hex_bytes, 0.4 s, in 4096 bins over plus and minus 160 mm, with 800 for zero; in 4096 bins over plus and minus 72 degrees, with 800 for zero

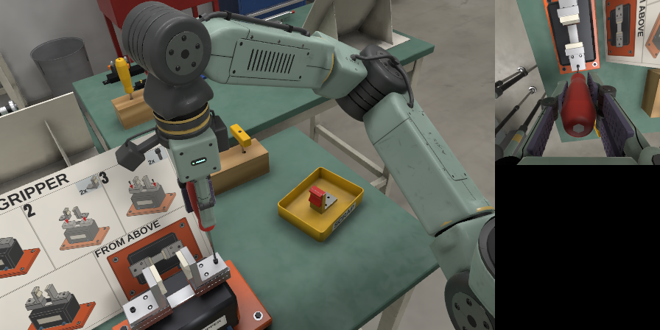R -96 403 361, -1 100 0, -39 0 92, 27. Base. Camera 697, -5 67 74, 100 8 0

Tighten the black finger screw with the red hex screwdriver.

8047FD86C7FB80099ED86800800800
